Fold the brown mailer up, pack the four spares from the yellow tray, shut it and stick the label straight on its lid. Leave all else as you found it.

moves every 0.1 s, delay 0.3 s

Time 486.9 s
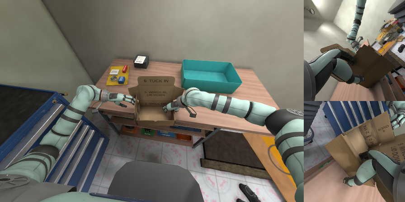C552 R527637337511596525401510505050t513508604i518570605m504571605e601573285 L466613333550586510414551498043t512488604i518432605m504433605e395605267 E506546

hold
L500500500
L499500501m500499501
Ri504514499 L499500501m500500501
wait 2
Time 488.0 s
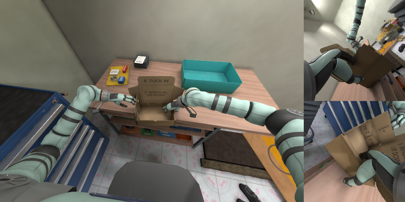C552 R527637337511596525401510505050t513508604i518570605m504571605e601573285 L470614333550586513413550501044t512488604i518432605m503432606e398607268 E506546

L514520500501500507500i500499500
L510518500500500511500e508501506
Ri504515498 L509513501500500514500
L507508501501499514500
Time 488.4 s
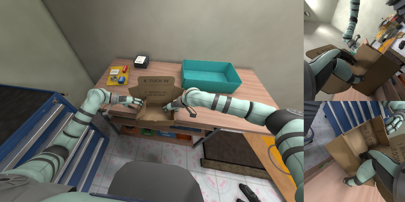C552 R527637337511596525401510505050t513508604i518570606m504571605e601573285 L478622333545588516411545503044t512489604i518432605m503432605e403610269 E506546

L505506501502499513500
Ri503508498 L504506500503500511500
Ri503504499 L503506500503500509500
Ri503502500 L501504500501499506500t501498501
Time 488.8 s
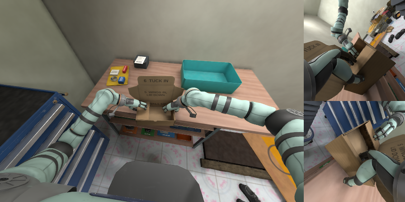C552 R527637337511596525401510505054t513508604i518577605m504571605e601573285 L480626334528594517404528502045t512490604i518432605m503432605e405608273 E506546

Ri502500501
Ri502499501 Lt501497501
Ri502497501 Lt501497500i500502500
Ri502496501 Lt501492499i500505500m500502500
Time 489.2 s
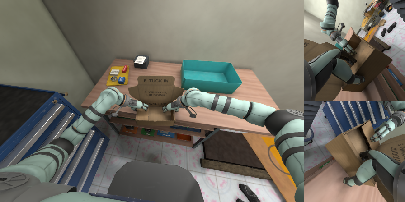C552 R527637337510596525401509505055t513508604i518579604m504571605e601573285 L481628333517596520401517502046t512491605i518432605m503432605e405607275 E506546

Ri502495501 L499505500501501501500
Ri502494501 L498510500502501504500
Ri502493501 L498513500503500507500i500506500m500502500
Ri501492501 L498514501504500508500t500494500i500506500m500502500
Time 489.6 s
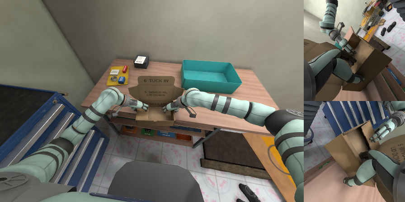C552 R527637336510596525401509505054t513508604i518577605m504571605e601573285 L481629334516596521401516503043t513488605i518432605m504433605e405608275 E506546

Ri501491501 L498511501505500508500i500505500m500503500
Ri501490501 L498508501505500507500t499495500i500505500m500503500
Ri501489501 L498505501505500506500t500496499i500505499m500503500e503504496
Ri501488501 L497504501505500505500t500495499i500505499m500503500
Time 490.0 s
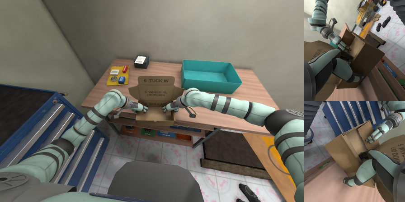C552 R527637336510596525401509505053t513508604i518576605m504571605e601573285 L479635334506596527400505504034t513483604i517437605m504436605e406608274 E506546

Ri501487501 L497503501504500503500t501495499i500505499m500504500
Ri501486501 L497501501504500502500t501495499i500505499
L496501502505500502500t500495499i500506499m500503499
Ri501485500 L495501502504500501500t500495499i500507499m500503499
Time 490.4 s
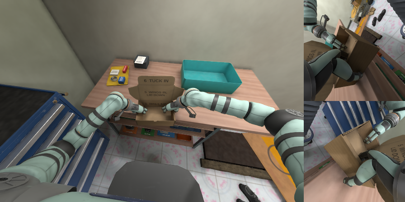C552 R526637336510596525401509505053t513508604i518576605m504571605e601574285 L478636334499594534400498504026t513478603i517439605m504439605e406610273 E506546

Ri501484499 L495501502503499500500t500495499i500509499m500504499
Ri501483499 L495501503503499499500i500510498
Ri501482499 L495501503502500498500t500496499i499512498m500506499
Ri501483499 L496501503501500498500t500495499i499513498m500506498
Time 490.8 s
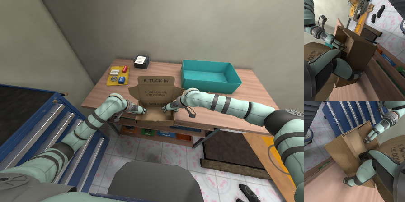C552 R526637337510596525401509505052t513508604i518574605m504571605e601574285 L477636335499592540400498504023t513474603i518438605m504439605e405610271 E506546

L496501502500499498500t500495499m500507498
Ri501486499 Lt500494498i500514497
L497500502500500500500t501493498i499515497m500508498
Ri501491500 Lt501492497i499516496m500508497
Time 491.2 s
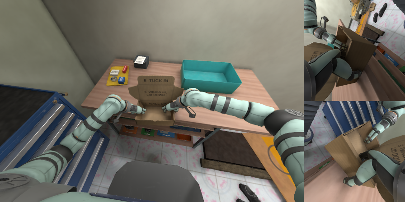C552 R526637337510596525401509505049t513508604i518568605m504571605e601574285 L476636335503591541400501504022t513473603i518438605m503439605e405611269 E506546

Lt501491497i499516496
Ri501496500 L497501502500499502500t501490497i500516496m500508497
Ri501498500 L497501502500499504500t501489496i500517495
Ri501499501 L497501501500500504500i499518495m501508497
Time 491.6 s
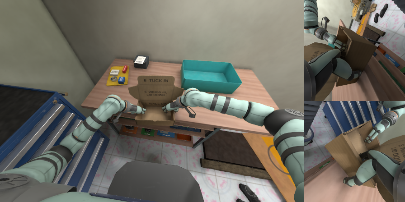C552 R526637337511596525401510505047t513508604i518563605m504571605e601573285 L477636335503591541400502504020t513472603i517439605m503440605e405611269 E506546

Ri501500501 L497501501500500504500t502487496
Ri501501501 L497501502500499504500t502486495i499518495m501509497
Ri501502501 L497501502500499504500t502485494i500519494
Ri501503501 L497501501500500503500t502485494
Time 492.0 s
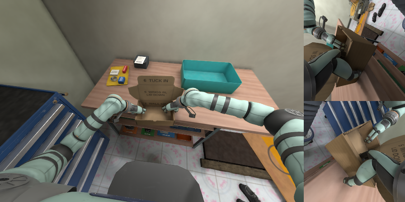C552 R526637337511596525401510505047t513508604i518564605m504571605e601573285 L476636335499591541400497504020t513473603i517440605m504441605e405610270 E506546

Ri501505501 L498501501500500502500t502484494i500517495m500507498
Ri501506501 L499501501500500502500t502481492i499519494m500509498
Ri501507501 Lt502481492i499518494
Ri502508501 Lt502479491i499517494m500508498
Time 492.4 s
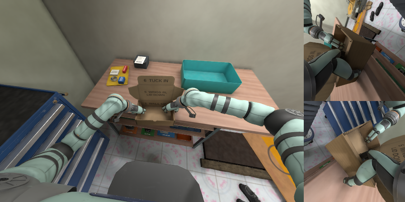C552 R527637336511596525401510505047t513508604i518564605m504571605e601573285 L476637335495591541400493504012t514470602i518445604m504445603e405610271 E506546

Ri502510501 Lt503479490i500515494m500506498
Ri502511501 Lt503477489i500516494m500507498
Ri502512501 Lt503476488i499517493m500507498
Ri501513500 L500500500500500501500t503474486i497518492m500508497
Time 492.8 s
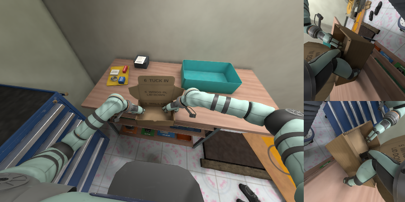C552 R527637337511596525401510505047t513508604i518564605m504571605e601573285 L476637335494591541400492504004t513467602i518451603m504450603e406610272 E506546

Ri501514500 Lt503472485i494519491m500509497
Ri501515500 Lt503470483i495520490
Ri502515500
Ri502516500 Lt505469482i499522489m500510495
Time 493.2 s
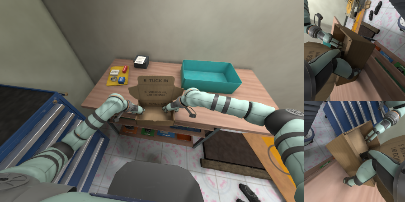C552 R527637337511596525401510505048t513508604i518566605m504571605e601573285 L476637335493591541400491503003t513468602i517452604m504451604e405610272 E506546

Ri502517500 Lt505468481
R501507500t500504500i501504501m500497500 Lt506467480i499523488m501511495
R500503500500500499500t500506500i500497500m500495500
R499499500502500500500i500495500 Lt506467479i500524487
R499497498505499501500t500505500i500495500m500495500
R500497495508499502500t500504500i500495500m500495500
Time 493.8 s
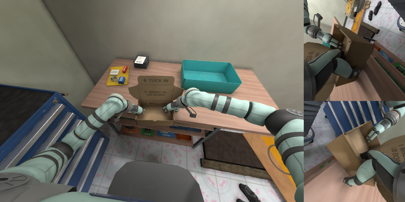C552 R527637336511596524401510505044t513510604i517566605m504568605e601573285 L476637335493591541400491504003t513467603i517452604m504452604e405610272 E506546

R500498495508499502500t500504500i500495500m500495500
R501499496508499502500t500503500i500495500m500495500
R501499496508499501500t500503500i500495500m500495500
R501499496508500501500t500503500i500495500m500495500
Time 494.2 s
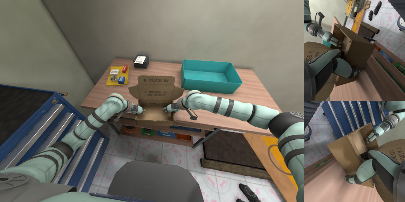C552 R527636335508594533400507504033t513516604i517560605m504562605e604575281 L476636335493591541400491504003t513467603i517452604m504452604e405610271 E506546

R501499497508500502500t500503500i500495500m500495500
R502500497508500502500t500504500i500495500m500495500
R502500496507500501500i500494500m500495500
R501499496507500501500t500504500i500494500m500495500
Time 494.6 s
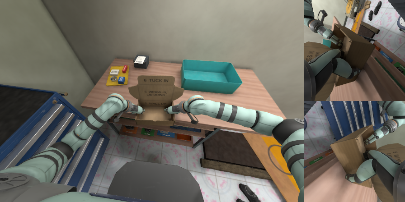C552 R527636334505589546400503504022t513519604i517553606m504556605e607578277 L476637335494591541400491504003t513467603i517452604m504452604e405610271 E506546

R500500497508500502500t500504500i500494500m500495500
R501500497507499502500t500504500i500494500m500495500
R502500497504499501500t500504500i500499499m500495500
R503499499502500500500t500504500m500495500
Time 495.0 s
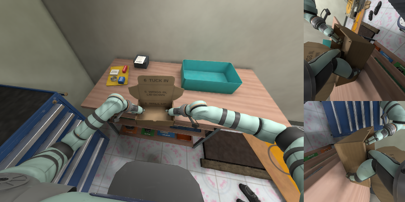C552 R528636333503584555400501505013t513523604i517548606m504550605e609582271 L476637335494591541400491504003t513467603i517452604m504452604e405610271 E506546

R503499500t500504501m499500500
Rt499504500m500500499
Rt499505500
Rt500506500i500498500
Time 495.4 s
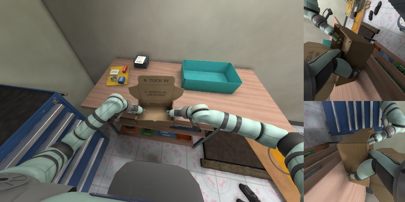C552 R528636333502581558400500504008t513527604i518549606m504548606e610583269 L476637335494591541400491504003t513467603i517452604m504451604e405610271 E506546

R501499499t500501499i500498499m500498499
R501499499t501506497i500493497m500496498
R501499501t501512495i499489496m500493497 L500500501t506469481i499522488m500510495
R503499507t502518493i499486494m500491496 L502500508t505474486i500519491m499508496
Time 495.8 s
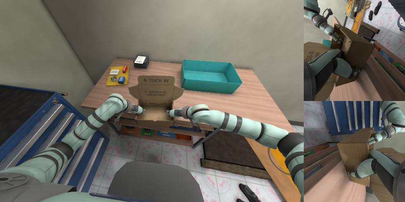C552 R529636333502581558400500504007t513531605i518550606m504550606e610583269 L476637335494591541400491504003t513467603i517452604m504452604e405610271 E506546

R505499515 L503500516t504478489i499516492m499507497
R506499523 L505501523t504480491i499514494m500506498
R507498526500501500500 L506500527t504482492i501514494m501505498e516497518
R506498522m501493497 L504500523t505483493i503513495
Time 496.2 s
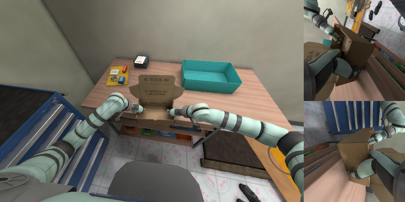C552 R530636337502581558400500504004t513532604i517548605m503549605e610582271 L477637339494591541400491504003t512467603i515452604m503451604e407609274 E506546

R504498516 L503500516t504484493i502512495m500504498
R502498508 L501500508t504485494
Lt503485494i499511496
hold
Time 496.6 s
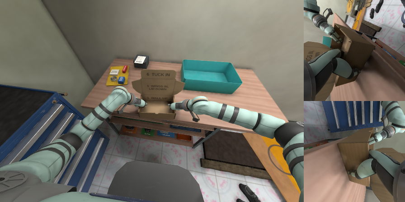C552 R532636346502581558400500505004t513532604i518548605m504549605e607578276 L479637348494591541400491504004t513468603i518451604m504451604e412607280 E506546

Li499510496
Lt502486495
Lm500504499 B501503494
B503509484
B505516472
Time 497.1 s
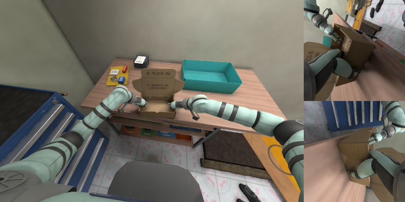C552 R532636347503581558400500505004t513532604i518548605m504549605e607577277 L479637349493591541400491504004t513468603i518451605m503451604e412607281 E506546

B508523461
B510528451
B512532443
B513536436
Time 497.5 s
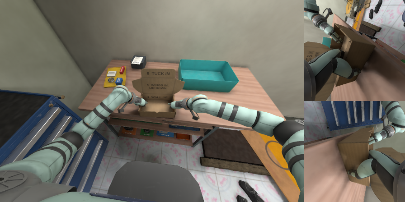C552 R532636347502581558400500505004t513532604i518548605m504549605e605577276 L479637349493591541400491504004t513468603i518451605m503451605e411607283 E506546

B514539431
B516541427
B517542425
B516542424
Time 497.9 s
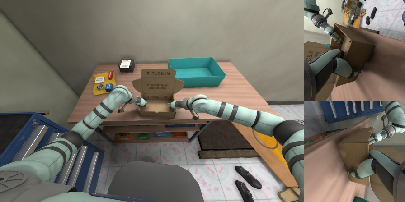C552 R532636347503581558400500505004t513532604i518548605m504549605e607577277 L479637349493591541400491504004t513468603i518451605m503451605e412607281 E506546

B515541426
L500500500 B515540430
B514537435
B512533442
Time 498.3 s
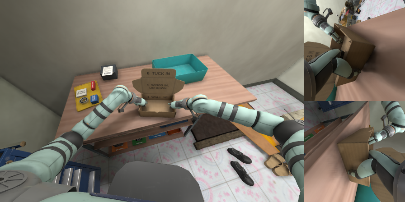C552 R532636347503581558400500505004t513532604i518548605m504549605e607577275 L480637349494591541400491504004t513468603i518451604m503451605e413607284 E506546

B510528450
B508522460
B506517471
B504511482
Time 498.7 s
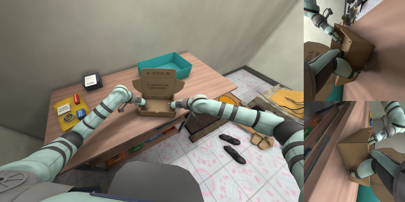C552 R532636347503581558400500505004t513532604i518548605m504549605e607577275 L480637349494591541400491504004t513468603i518451604m503451605e413607283 E506546

B501504492
hold
hold
hold
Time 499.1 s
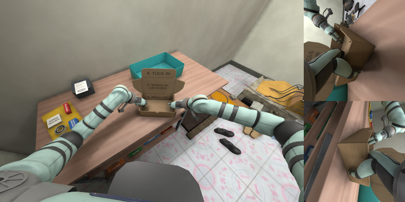C552 R533636346503581558400500505004t513532604i518548605m504549605e608577276 L480637348494591541400491504004t513468603i518451604m503451605e413607280 E506546

hold
hold
L498497501506501486500t503488495i499510496m500503498
R499499499 L496496502512502475500t503489496i499509497m500503499
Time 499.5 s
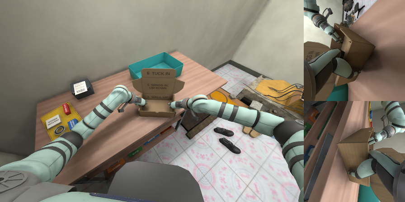C552 R532636347503581558400500505004t513532604i518548605m504549605e607577277 L479637349493591541400491504004t513468603i518451604m503451605e412607281 E506546

L496499500515501485500t503490496
L498503498516499499500i500508497
L501504498510499503500t503493498i500507498
L501505499t503492497i499507497
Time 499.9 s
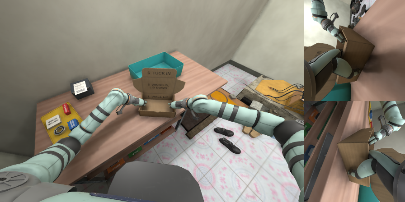C552 R532636346503581558400500505004t513531604i518548605m504548605e607577276 L479636349513583554401512506005t513468603i518451605m503449605e410612270 E506546

L500505499t503491497
hold
R500498500
hold
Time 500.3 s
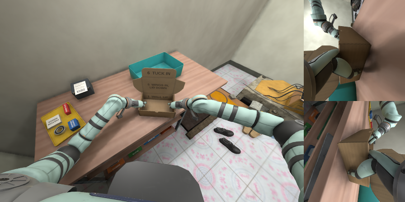C552 R532636347503581558400500505004t513531604i518548605m504548605e607578277 L479637350511579560401509506005t513469603i517452604m503450605e411614269 E506546

hold
L500504499502500500500e488492504
Le474479514
Le471472520
Le474469521
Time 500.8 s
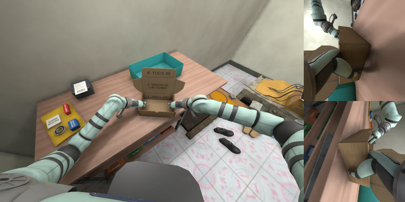C552 R532636347503581558400500505004t513531604i518548605m504548605e607578277 L479637350511579560401509505005t513469603i517452604m503450605e408612270 E506546

Le479468521
Le484468521
L499504499e489473517
Le495487508
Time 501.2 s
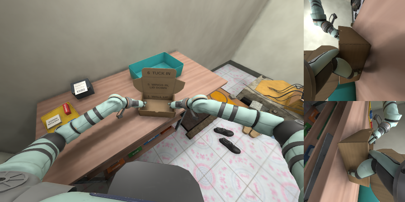C552 R532636347503581558400500505004t513531604i518548605m504548605e607577277 L479637350511579560401509505005t513469603i517452604m503450605e397598280 E506546

hold
hold
hold
E512502
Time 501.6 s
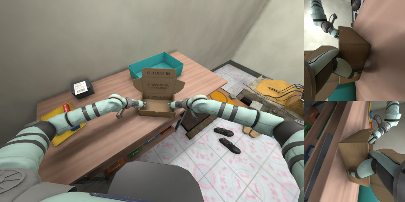C552 R532636347503581558400500505004t513531604i518548605m504548605e607577277 L479637350511579560401509506005t513469603i517452604m503450605e394590285 E506546

E538506
E569510
E589513
Lt503491497i500505499 E588513
E565510
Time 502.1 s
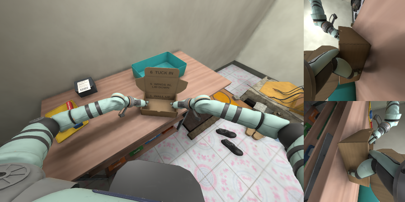C553 R542636343508581558401500514004t513531604i518548605m504548605e611577267 L490637351516580558401509514005t513469603i517452604m503450605e399589294 E512547

hold
hold
hold
hold
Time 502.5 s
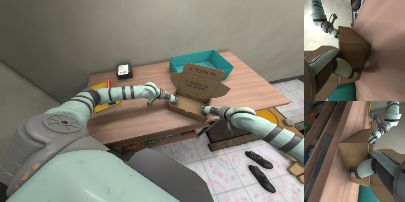C555 R579635322528581551412500548004t513531604i518548605m504548605e616577227 L533636347536579549413509548005t513469603i517451605m503450605e427589326 E532550

hold
hold
R500498499501500501500t500516494i499488496 L499503500t502491497
R499496498505502503500t500508497i500494498m500497498 L499497501502501500500t501496499i500503499m500502499
R499494496508504505500t501500500i500500499m500499500 L499491502502503499500t500501500i500499500m500499500
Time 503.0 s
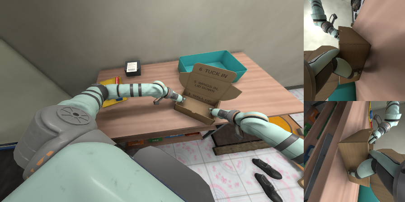C555 R580635321528581551413500549004t513531604i518548605m504548605e616577225 L534636347536579549414509550005t513469603i517452605m503450605e429589327 E533550

R499494496t501499500i500501500m500501500 L499491502
R499495498502501501500t501498500i500501500m500501500 L499493500t500502500i500499500m500499500
R498495499t500498500i500502500m500502499 L499494499t500503500i500499500m500498500
R498493499t500497500i500503500m500503500 L500493499500500500500t500504500i500497500m500497500
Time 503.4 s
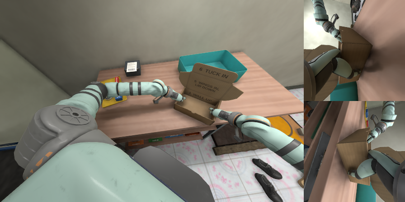C555 R580633320526579556415492552008t513530604i518550605m504550606e616580220 L534633347538579549415509552008t513470603i517449605m503448606e428586328 E533550

R498489500499499501500t500491500i500509500m500509499 L501489499498500501500t500510501i500491500m500491500
R498485500496499502500t500486500i500513500m500513500 L502485499496500502500t500515501i500486500m500487500
R497478502493500504500t500482500i500517500m500516500 L503478498494501504500t500519501i500482500m500483500
R497471502492499505500t500481500i500518500m500517500 L504472497492501505500t500520500i500481500m501482499
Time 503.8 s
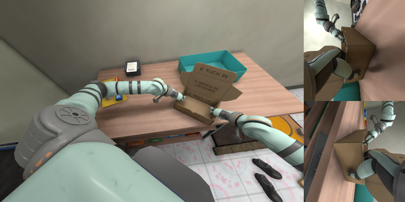C555 R579630320525580555415491552019t513524604i518556605m504556605e617578220 L535630347537580547415509552021t512477604i517444605m503442606e428585329 E533550

R502467499494497507500i500512500 L502471499494498503500t500520500i500481500m501482499
R509464496497495509500e508474496 L498473500497493500500t500519499i500486500m500483500
R522464497499490509500e504495490 L494481502496487498500i500490499
R533465499501485509500e500508492 L492492503495481497500i500495499m500494500
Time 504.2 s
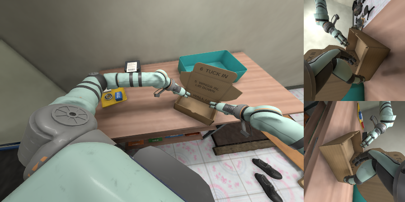C555 R580618320516587547414489550057t513505605i518575606m504574605e620566224 L535619347532586540413510549068t512500605i517420606m504420605e430576333 E533550

R539467502502483510500 L490497505494475496500i500497499
R541468504503482510500 L486497508492470495500
R533473504503485508500 L476499510491467495500
R523481502502489505500e493503519 L464500512491467495500
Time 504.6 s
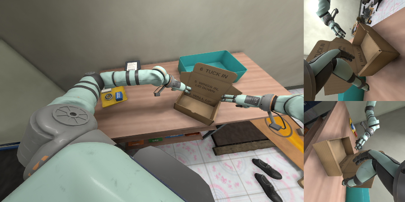C555 R592605320497587549408478533060t513503604i518575606m504576605e621565221 L532616349525587542404516523081t512509604i517413605m503412606e427579332 E533550

R511490500501494502500e494505513 L452500512492469495500
R502496499 L443501513493472496500
R499498499 L439502513494474497500
L438503513494476497500
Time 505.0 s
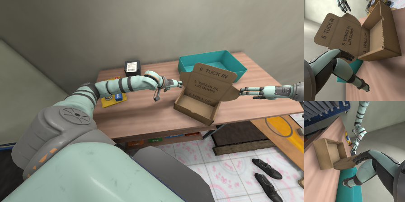C555 R602596321480584550406469515060t513503604i518575606m504576605e618566227 L513616355510592538408523468081t512510603i517412604m503412605e416586322 E533550

L438503514494477497500
L438503514494477497500e467487474
L437503514494476498500
L437503514493476498500
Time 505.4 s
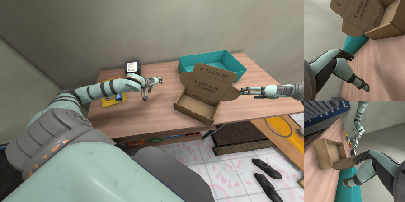C555 R603596322480584550406469515060t513503604i518575606m504576605e618567228 L486617361503595531428523435081t512510603i517412604m503412605e399582312 E533550

L437503514493477497500
L437503513494477497500
L437503513494476498500
L438503514494476498500
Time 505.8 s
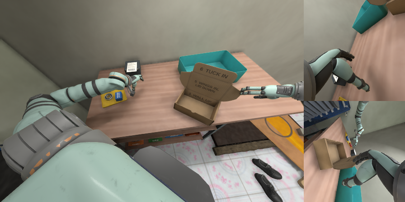C555 R603596322480584550406469516060t513503604i518575606m504576605e619567228 L458619368499598521456518412081t512510603i517412604m503412605e386574300 E533550

L438503514494477497500
L438503514494477497500
L440503513494478497500
L443503512494479498500
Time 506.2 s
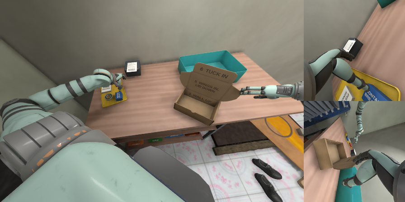C555 R603596322480584550406469516060t513503604i518575606m504576605e619567228 L434621373498599512486512402081t512510603i517412604m503412605e380569292 E533550

L454508509496483499500
L467515507497488499500
L481520504498493499500
L493521500499497500500
